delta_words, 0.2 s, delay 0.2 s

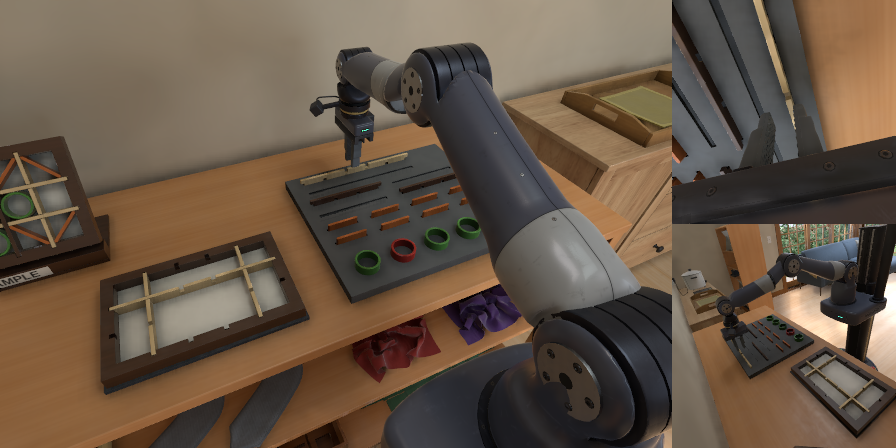R 41 536 812, 0 100 0, -40 0 92, 22. Base. Camera 605, 0 68 73, 100 0 0

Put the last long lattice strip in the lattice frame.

R right 12 down 9 away 14 tipaway 0
